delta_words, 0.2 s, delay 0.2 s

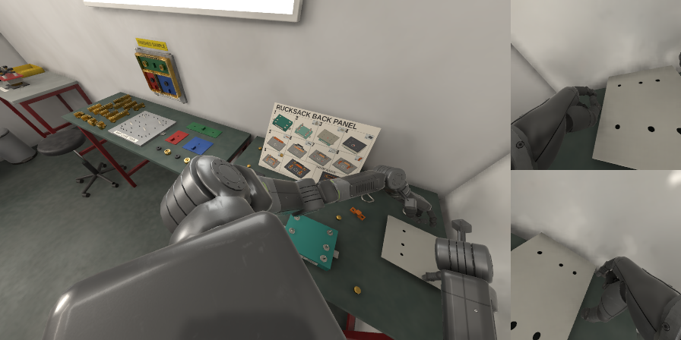R 527 571 71, 7 99 10, 83 0 -56, 48, tips 15 4 125, 15 90 125, 7 44 75, -10 40 66, -22 40 59. L 559 589 274, 15 94 -29, -98 19 10, 0, tips 33 -78 94, 29 -109 122, 5 -40 64, -10 -37 59, -22 -38 54. Base. Head 67 48. Camera 1474, 0 74 67, 100 0 0

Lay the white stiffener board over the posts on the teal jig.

R left 4 down 22 near 3 tipaway 0 open 3t500498500i500502500m500500500r500500500l500500499 L left 3 down 21 near 3t500499500i500500500r500500500l500500500 B500500500
